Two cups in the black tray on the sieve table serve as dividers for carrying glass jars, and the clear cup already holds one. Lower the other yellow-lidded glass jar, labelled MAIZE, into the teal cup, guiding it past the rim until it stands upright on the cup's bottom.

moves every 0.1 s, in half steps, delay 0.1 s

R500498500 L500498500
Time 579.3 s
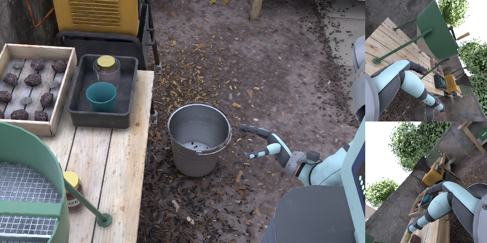C549 R552700407400491498496512599081t513490603i518589604m503590605e644654404 L507690296508489599590458488081t513510603i518411604m503411605e563649200

R500502500 L500502500
R500510500e500510498 L500510500e496510500
R500522500e500522496 L500522502e492522497
R500534500e498532498 L500536502e490534495
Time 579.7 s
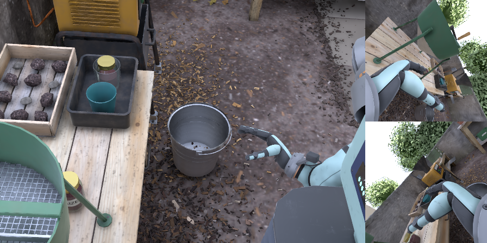C549 R552702407400491498496513599081t513490603i518589604m503590605e644655403 L508693296508489599590458489081t513510603i518411604m503411605e562650200

R500542502500500498500e496536498 L500544500500500498500e490540497
R500550502e492540495 L500550500e490544499
R500546500e492540495 L500544500e492544497
R500542500e494538497 L500542500e494544496
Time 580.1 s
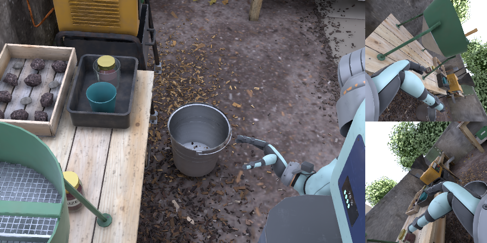C549 R552714407400492498497513599081t513490603i518589604m503590605e642665402 L508705296508489599589457488081t513510603i518411604m503411605e560661200

R500538500e494536499 L500540500e494544496
R502538500e494534499 L500538500e494542496
R502540500e494534499 L500538500e494542496
R500540500e494534499 L502538500e494544496
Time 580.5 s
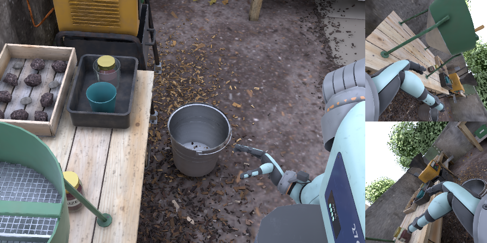C549 R552723407400492498497513599081t513490603i518589604m503590605e640673402 L507714296508489599589457489081t513510603i518411604m503411605e558671199

R500538502e494534499 L502538500e496544496
R502536502e494532499 L500538500e496544496
R502536500e494532499 L500536500e494542496
R500536500e492534499 L502536502e495542494
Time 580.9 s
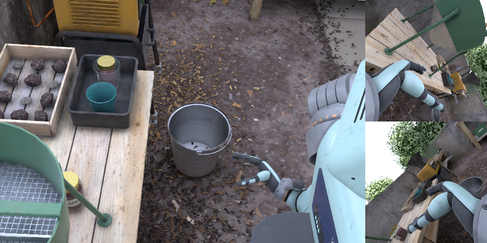C549 R552732407400492498497513599081t513490603i518589604m503590605e639681402 L507724296507489599589457489081t513510603i518411604m503411605e557681198

R500536500e492532499 L502534502e495542494
R502534500e492532497 L500532500e495542494
R502534500e492532497 L500532500e497542494
R500530500e494530499 L502528500e497540492
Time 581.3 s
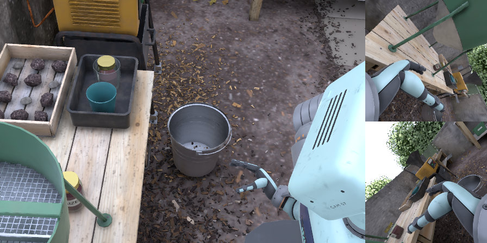C549 R552740407400492498497513599081t513490603i518589604m503590605e638686402 L507731296507489599589457489081t513510603i518411604m503411605e557688197

R500518500500500502500e496522500 L502516500500500502500e497532490
Le499516494
L502496500
hold
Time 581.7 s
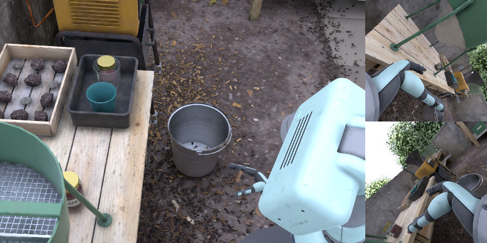C549 R552743407400491498497513599081t513490603i518589604m503590605e637690402 L507734296508490599590457489081t513510603i518411604m503411605e556695195

R502502500 L502500502
hold
hold
R490498503502496498500
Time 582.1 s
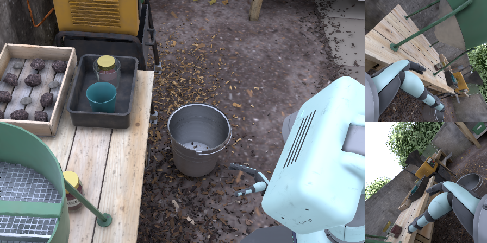C549 R552743407400491498496513599081t513490603i518589604m503590605e637690402 L507734296508490599590458489081t513510603i518411604m503411605e556694195

R475494508506488495500
R459490513511480489500
R444486515513476485500
R436484517515474483500
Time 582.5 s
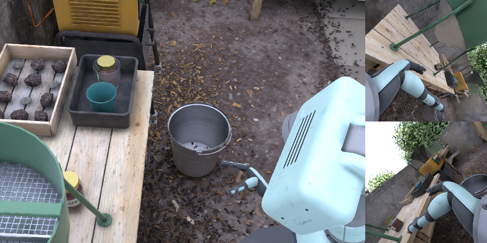C549 R545742409401498486486507599081t513490603i518589604m503590605e635690407 L507734296508489599590458489081t513510603i518411604m503411605e556694195

R436486517517472483500
R436486517517470483500
R436484517515472483500
R435484514515472483500
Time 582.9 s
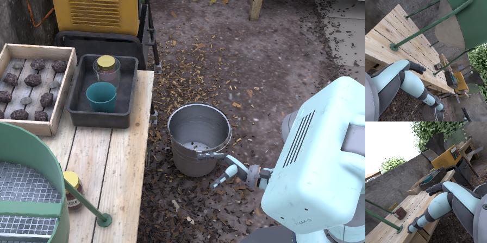C549 R530740412407513466465498594081t513490603i518589604m503590605e628687421 L507734296508490599590457489081t513510603i518411604m503411605e556694195

R437486515515472483500
R435484514515472483500
R435484514517472483500
R435484512517472483500
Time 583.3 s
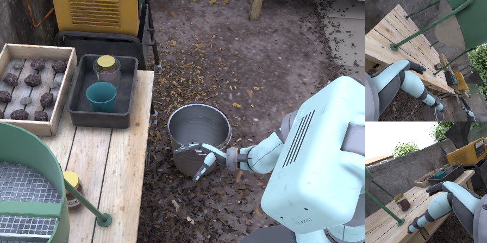C549 R515737414419530449445493583081t513490603i518589604m503590605e617682435 L507734296508490599590457489081t513510603i518411604m503411605e556694195

R435486512515472483500
R433486512515474483500
R433486512517474483500
R435486512517472483500
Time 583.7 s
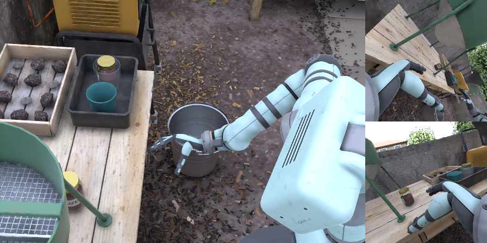C549 R499735417439548438426492567081t513490603i518589604m503590605e597672448 L507734296508490599590457489081t513510603i518411604m503411605e556694195

R433486510515472483500
R433486510515472483500
R433486510517472485500
R431486510517472485500
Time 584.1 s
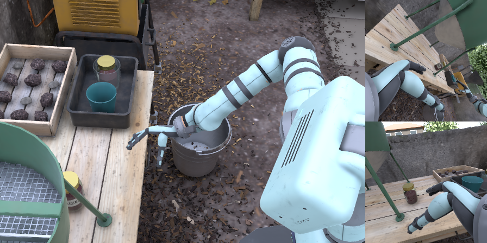C549 R486733419457561433414495550081t513490603i518589604m503590605e584667453 L507734296508490599590457489081t513510603i518411604m503411605e556694195

R431488510517474483500
R427490510513480487500
R413490509507490493500
R401492504
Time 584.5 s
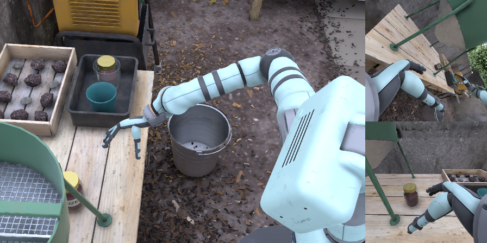C549 R469732421476571434406500534081t513490603i518589604m503590605e573676452 L507734296508490599590457489081t513510603i518411604m503411605e556694195

R400496501502500500500
R410500494
R425506488
R445512483
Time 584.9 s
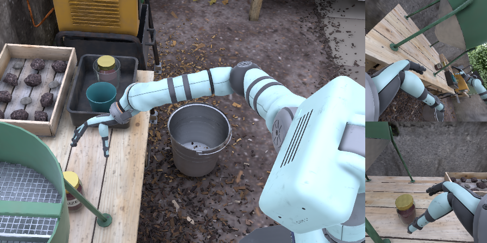C549 R448732421477571434406500533081t513490603i518589604m503590605e554684447 L507734296508490599590457489081t513510603i518411604m503411605e556694195

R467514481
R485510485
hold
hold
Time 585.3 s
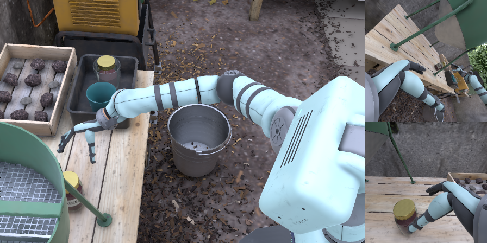C549 R441735418477571434406500534081t513490603i518589604m503590605e546689442 L507734296508490599590457489081t513510603i518411604m503411605e556694195

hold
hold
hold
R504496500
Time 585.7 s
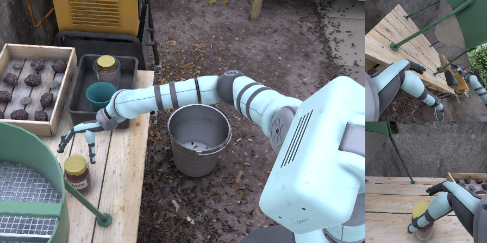C549 R441735418476571434406500534081t513490603i518589604m503590605e546689442 L507734296508490599590457489081t513510603i518411604m503411605e556694195

hold
hold
R498500500500510500500t500501500i500499500m500499500
R496508500500520500500
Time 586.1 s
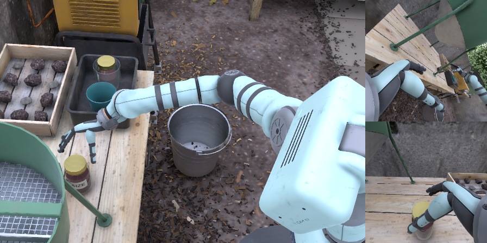C549 R442735418475572435406500535081t513490603i518589604m503590605e546688442 L507734296508490599590457489081t513510603i518411604m503411605e556694195

R498512498500526500500t500509503i500494502m500496501
R500514496500528500500t500503501i500497501m500496500
R501516494500530500500
R500516496500530500500
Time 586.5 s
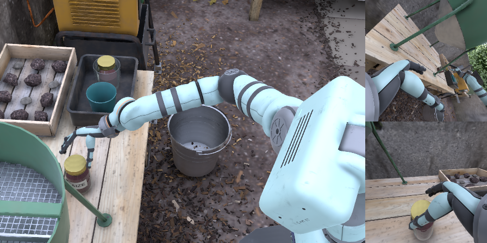C549 R440738418464572440415500552078t513495605i518584606m503586606e547688443 L507734296508490599590457489081t513510603i518411604m503411605e556694195

R502514498500528500500
R502514500502522500500i500503499
R502516500502514500500
R500514498
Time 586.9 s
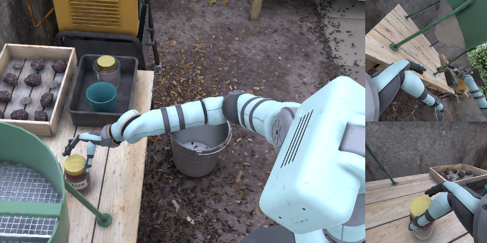C549 R440742418453572448426500567077t513494604i518582606m503585605e551701436 L507734296508490599590457489081t513510603i518411604m503411605e556694195

R500508498500502502500
hold
hold
hold
hold
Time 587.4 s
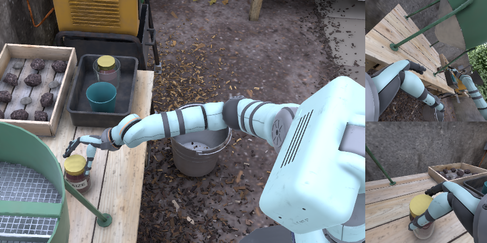C549 R440744418452571449427500569078t513494604i518582606m503585605e551703434 L507734296508490599590457489081t513510603i518411604m503411605e556694195

hold
hold
R500496500
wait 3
Rt500505500i500500499m500495500
Ri500500499
Ri500501499m500495500
Rt500504500m500495500
Rt500504500i500503498m500495500
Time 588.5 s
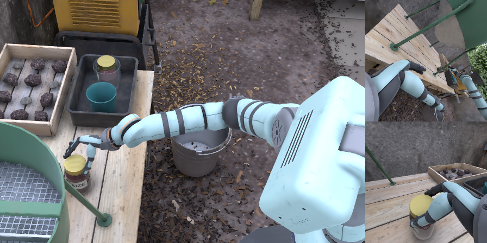C549 R440744418452571449427500569069t513499605i517579607m504580605e551703434 L507734296508490599590457489081t513510603i518411604m503411605e556694195

Rt500505500i500504498m500495500
Rt500504500i500508498m500495500
Rt500504500m500495500
Rt500504500m499500500
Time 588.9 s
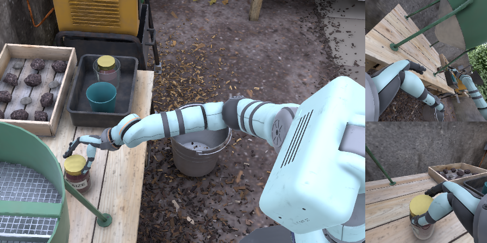C549 R440744418452571449427500569063t513503605i517583606m504575605e551703434 L507734296508490599590457489081t513510603i518411604m503411605e556694195

Rt500504500m500501500
Rt500509500i500495502m500497500
Rt501519499i500487503m501492499
Rt501527496i500481503m500488498
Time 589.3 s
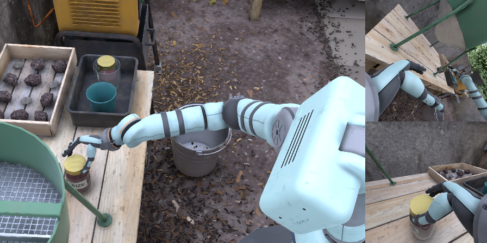C549 R440744418452571449427500569061t513506605i517584606m503575605e551703434 L507734296508490599590457489081t513510603i518411604m503411605e556694195

Rt501525496
R502488500t500525496i500488501m500484498
R502470502t500525495
R501450508
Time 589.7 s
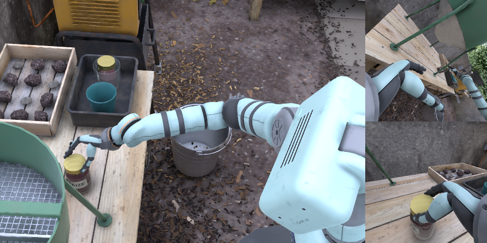C549 R440743418452571449427500569055t512509605i517577607m503575605e551703434 L507734296508490599590457489081t513510603i518411604m503411605e556694195

R504432518t502526495
R507422533500506500500
R510420551500516500500
R512428565500524500500
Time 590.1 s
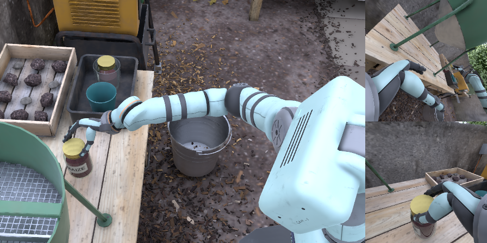C549 R440729424450572451430500571055t512509605i517577607m503575606e552697439 L507734296508490599590457489081t513510603i518411604m503411605e556694195

R512436575500526500500
R513448585500526500500
R514458590500528500500
R514466592502528500500
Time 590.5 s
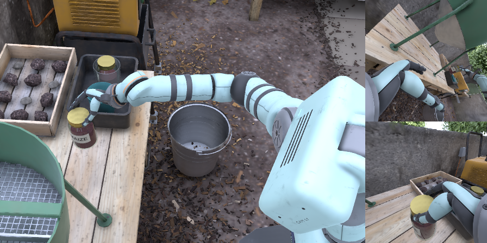C549 R443717442442572461445500584055t512509605i517577607m503575606e555691444 L507734296508490599590457489081t513510603i518411604m503411605e556694195

R514474594502528500500e501482510
R514480594500528500500e499484508
R514486596500528500500e496490504
R514494596502528500500e490494499
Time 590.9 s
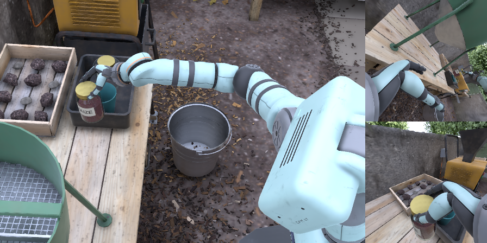C549 R446713466434572476466501594055t512509605i517577607m503575606e557686447 L507734296508490599590457489081t513510603i518411604m503411605e556694195

R514498596502528500500e486498497
R515502588502526500500e480500496
R514508575500522500500e478502494
R509506559500516500500e478502494
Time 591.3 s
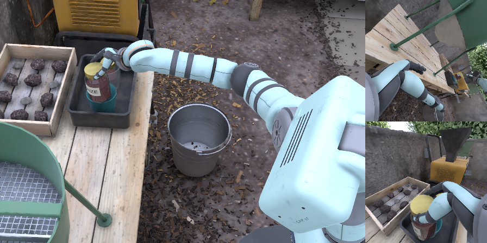C549 R448714484431572488483501599055t512509605i517577607m503575606e555685447 L507734296508490599590457489081t513510603i518411604m503411605e556694195

R508506543502510500500e482500496
R506502525
R503496508 L502496498
hold
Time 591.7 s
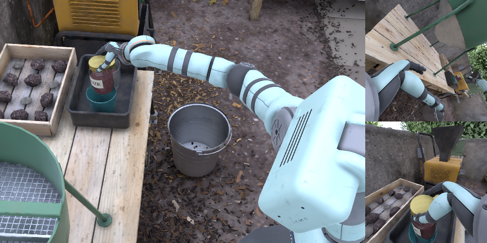C549 R449716493431572492489500599055t512509605i518577607m503575606e552685446 L507734296508490599590457489081t513510603i518411604m503411605e556694195

R502494498
hold
R502504496502500502500t503525495i499489500m502484497
R499520494503500506500
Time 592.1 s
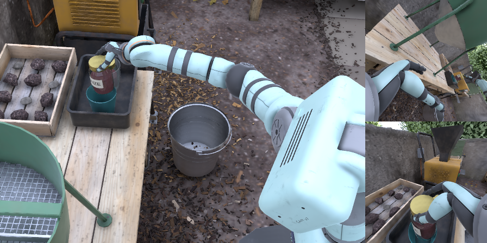C549 R449716493431572492489500599054t512509605i518577607m503575606e552685446 L507734296508490599590457489081t513510603i518411604m503411605e556694195

R499534494503500506500
R501546494501500506500
R502550498502502504500
R502552498
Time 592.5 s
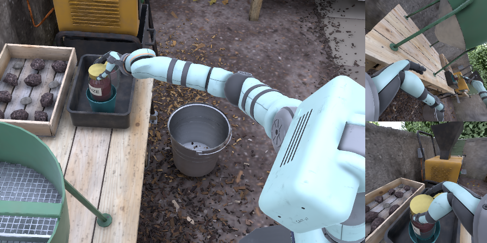C549 R448728492427569494489498599054t513509605i517576607m504575606e551692442 L507734296508490599590457489081t513510603i518411604m503411605e556694195

R502548496
R502538496
R502528498
R502518498
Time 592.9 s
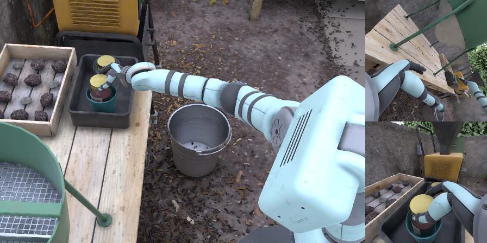C549 R448737492427568494490497599054t513509605i516575607m504575606e549695439 L507734296508490599590457489081t513510603i518411604m503411605e556694195

R502512498
R504506498
R502500498
R502500498
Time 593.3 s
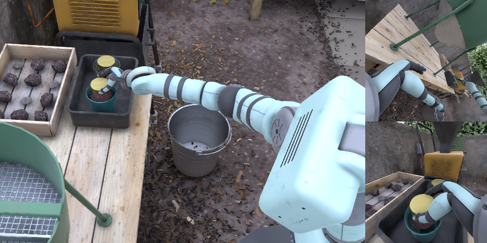C549 R448740492427568494490497599054t514509605i517575607m505575605e547697438 L507734296508490599590457489081t513510603i518411604m503411605e556694195

R502500498500500500500
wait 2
R502496498t499513499i500495501m499492500
R502494498t499500500i500501500m500499500
Rt500499500m500501500
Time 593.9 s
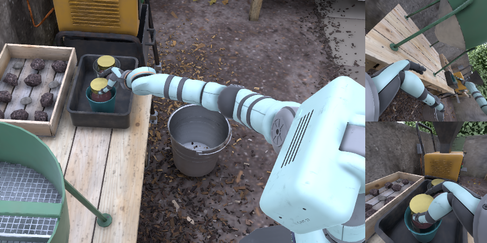C549 R448740492427568494490497599055t514509605i517576607m505576606e547697438 L507734296508490599590457489081t513510603i518411604m503411605e556694195

Rt500498500i500502500m500501500
Rt500498500i500502500m500502500
Rt500498500i500502500m500502500
Rt500489500i500506499m500508500
R502492500t499484499i501507498m499511500
R508482501t499485498i501507498
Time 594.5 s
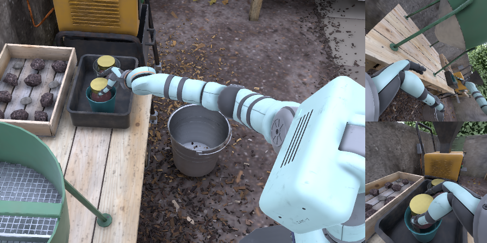C549 R448740492427568494490497599074t514497605i517582606m505585606e547697438 L507734296508490599590457489081t513510603i518411604m503411605e556694195

R516470499t499492498i501506498
R528456500e538482523
R540448503
R546448504i500503499
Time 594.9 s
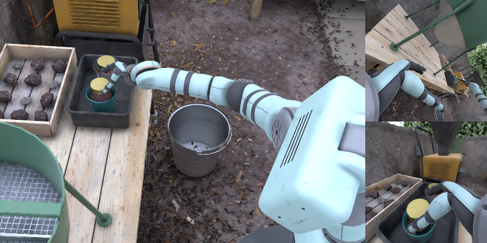C549 R453733493427568495490497599081t513489603i518586605m504589606e553695441 L507734296508490599590457489081t513510603i518411604m503411605e556694195

R548452504
R540462503
R530474503
R518486502i500502499
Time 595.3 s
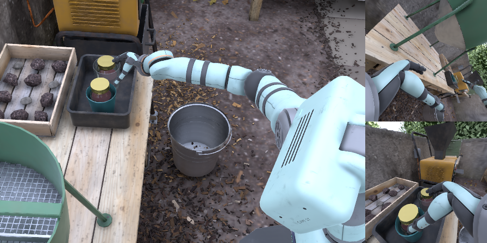C549 R462725494427568494490497599081t513489603i518587605m504589606e565690446 L507734296508490599590457489081t513510603i518411604m503411605e556694195

hold
hold
R500494498
hold
hold
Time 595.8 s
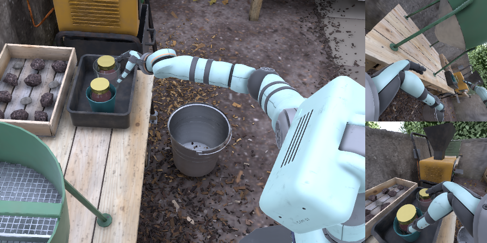C549 R463724494427568494490497599081t513489603i518586605m504589606e567689447 L507734296508490599590457489081t513510603i518411604m503411605e556694195

hold
hold
hold
hold
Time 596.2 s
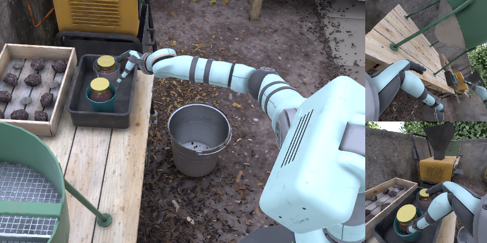C549 R463724494427568494490497599081t513489603i518586605m504589606e567689447 L507734296508490599590457489081t513510603i518411604m503411605e556694195

hold
hold
hold
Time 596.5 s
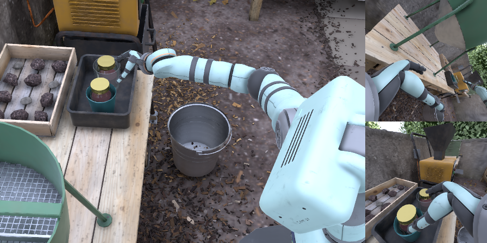C549 R463724494427568494490497599081t513489603i518586605m504589606e567689447 L507734296508490599590457489081t513510603i518411604m503411605e556694195

hold
hold
hold
hold
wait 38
done
